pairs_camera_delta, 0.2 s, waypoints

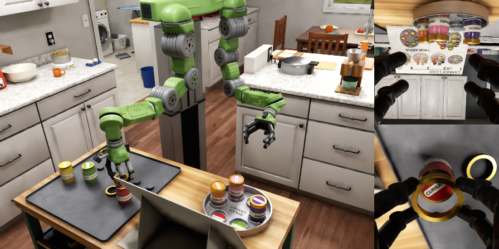R -256 207 1270, 5 89 46, -68 -31 66, 39, tips 19 -26 146, 18 28 146, -18 29 146, -18 -27 146. L 295 70 1406, -48 69 -53, 85 21 -49, 67, tips 18 42 146, 18 -41 146, -18 -42 147, -18 42 146. Base. Camera 883, -5 -89 -46

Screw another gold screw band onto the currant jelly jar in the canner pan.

R: position x=+0 y=+7 z=+2 grip=-15 thumb thumb_x=-1 thumb_y=+30 thumb_z=-12 index index_x=+2 index_y=-43 index_z=-21 middle middle_x=+2 middle_y=-44 middle_z=-22 ring ring_x=+2 ring_y=+42 ring_z=-20 | L: position x=+0 y=+0 z=+0 grip=+1 thumb thumb_x=+0 thumb_y=+0 thumb_z=+0 index index_x=+0 index_y=+0 index_z=+0 middle middle_x=+0 middle_y=+0 middle_z=+0 ring ring_x=+0 ring_y=+1 ring_z=+0 | base forward=+0 left=+0 turn_left=+0.0
